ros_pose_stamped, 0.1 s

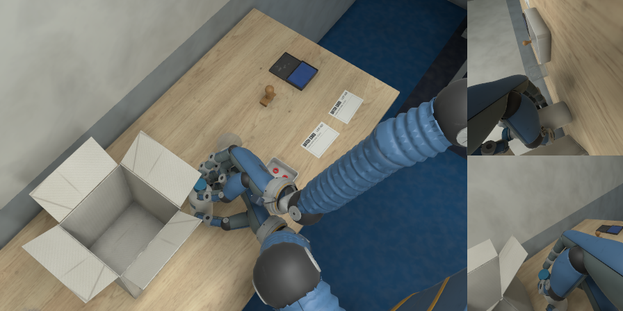R 760 -13 205, 58 50 -64, 65 -76 0, 19, tips 24 44 197, 28 105 200, 11 72 101, -19 69 90. L 759 -12 77, 82 47 -31, -50 87 0, 60, tips 26 -31 198, 36 -117 200, 7 -117 200, -22 -116 194. Camera 416 380 1329, 26 -40 -88, -80 -61 4
right_pose: {position: {x: 0.7602, y: -0.0126, z: 0.2048}, orientation: {x: -0.850, y: -0.315, z: -0.396, w: 0.147}}
right_gripper: {position: 0.0185}
right_thumb: {thumb_x: 0.0239, thumb_y: 0.0439, thumb_z: 0.1968}
right_index: {index_x: 0.0279, index_y: 0.1048, index_z: 0.2002}
right_middle: {middle_x: 0.0111, middle_y: 0.0719, middle_z: 0.1013}
right_ring: {ring_x: -0.0193, ring_y: 0.0692, ring_z: 0.0896}
left_pose: {position: {x: 0.7586, y: -0.0122, z: 0.0771}, orientation: {x: -0.208, y: 0.782, z: 0.152, w: 0.567}}
left_gripper: {position: 0.0604}
left_thumb: {thumb_x: 0.0256, thumb_y: -0.0305, thumb_z: 0.1982}
left_index: {index_x: 0.0362, index_y: -0.1167, index_z: 0.1996}
left_middle: {middle_x: 0.0072, middle_y: -0.1170, middle_z: 0.1998}
left_ring: {ring_x: -0.0218, ring_y: -0.1159, ring_z: 0.1936}

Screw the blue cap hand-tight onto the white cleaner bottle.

right_pose: {position: {x: 0.7608, y: -0.0122, z: 0.2042}, orientation: {x: -0.842, y: -0.337, z: -0.392, w: 0.157}}
right_gripper: {position: 0.0262}
right_thumb: {thumb_x: 0.0249, thumb_y: 0.0379, thumb_z: 0.1978}
right_index: {index_x: 0.0269, index_y: 0.1108, index_z: 0.1992}
right_middle: {middle_x: 0.0111, middle_y: 0.0709, middle_z: 0.1083}
right_ring: {ring_x: -0.0183, ring_y: 0.0652, ring_z: 0.0996}
left_pose: {position: {x: 0.7589, y: -0.0115, z: 0.0771}, orientation: {x: -0.209, y: 0.782, z: 0.151, w: 0.568}}
left_gripper: {position: 0.0453}
left_thumb: {thumb_x: 0.0273, thumb_y: -0.0567, thumb_z: 0.1932}
left_index: {index_x: 0.0360, index_y: -0.1022, index_z: 0.1969}
left_middle: {middle_x: 0.0070, middle_y: -0.1083, middle_z: 0.1976}
left_ring: {ring_x: -0.0216, ring_y: -0.1125, ring_z: 0.1929}
